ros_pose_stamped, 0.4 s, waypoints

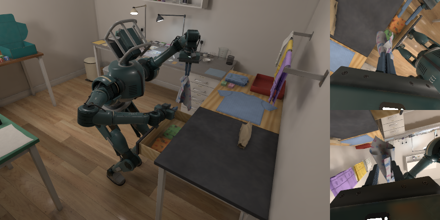R 426 -69 976, 0 98 -20, -100 0 -1, 36. L 436 59 1147, 0 1 -100, -93 -38 -1, 2. Base. Camera 826 -914 1592, -39 73 -57, 86 51 6
right_pose: {position: {x: 0.4257, y: -0.0690, z: 0.9759}, orientation: {x: -0.551, y: 0.547, z: 0.443, w: 0.449}}
right_gripper: {position: 0.0355}
left_pose: {position: {x: 0.4360, y: 0.0587, z: 1.1473}, orientation: {x: -0.829, y: 0.559, z: 0.002, w: 0.005}}
left_gripper: {position: 0.0023}
base: {forward: 0.0000, left: 0.0000, turn_left: 0.000}

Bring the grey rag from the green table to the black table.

right_pose: {position: {x: 0.4049, y: -0.0590, z: 0.9754}, orientation: {x: -0.551, y: 0.547, z: 0.443, w: 0.449}}
left_pose: {position: {x: 0.4360, y: 0.0586, z: 1.1473}, orientation: {x: -0.679, y: 0.734, z: 0.002, w: 0.005}}
left_gripper: {position: 0.0000}
base: {forward: -0.0001, left: 0.0000, turn_left: 0.000}
